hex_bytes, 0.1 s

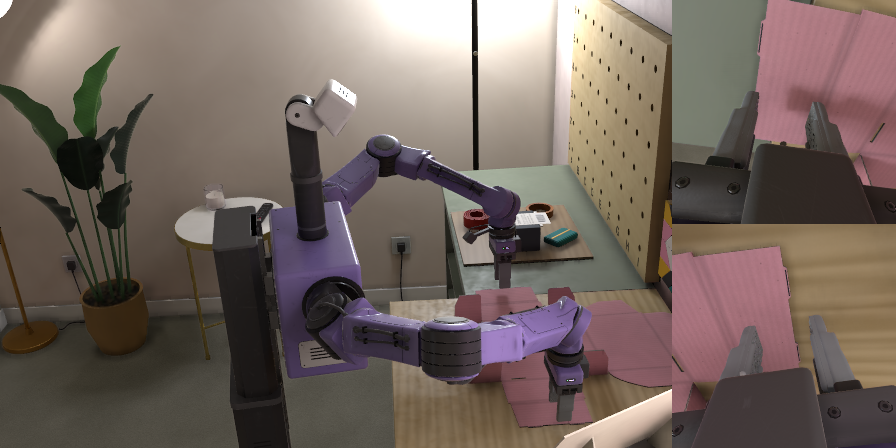R 363 1018 1255, 0 100 8, 2 8 -100, 44. L 349 1018 1775, 0 100 -8, 3 -8 -100, 44. Base. Camera 1063, -4 42 91, 100 8 0

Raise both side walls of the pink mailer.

7E77E684E80080080E86D8117D984C7FF7FE80E86D800800800
